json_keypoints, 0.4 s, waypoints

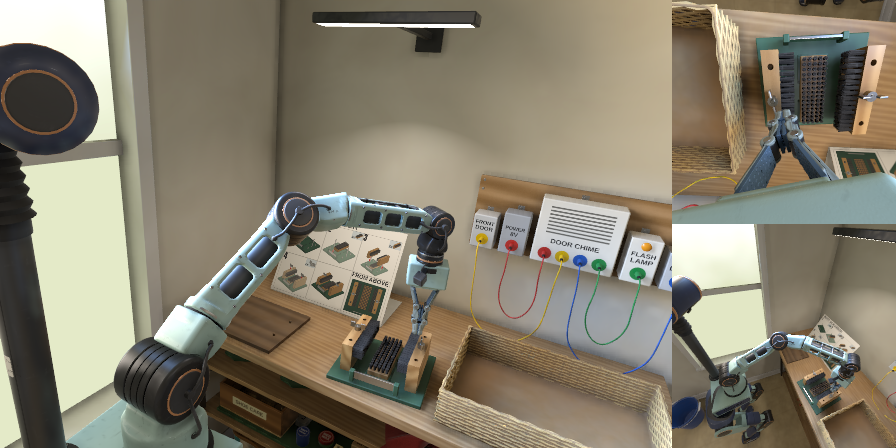R 571 -306 911, -1 1 -100, -22 97 1, 0. Base. Camera -382 -436 1481, 88 35 -32, 39 -92 8
{"arm": {"points": [572.0, -307.4, 1031.0, 572.9, -316.2, 910.9, 568.4, -296.7, 911.1]}, "base": [0.0, 0.0, 0.000]}

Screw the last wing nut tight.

{"arm": {"points": [549.6, -325.9, 1021.0, 552.7, -345.2, 900.7, 543.4, -304.3, 901.2]}, "base": [-0.3, 0.3, 0.000]}
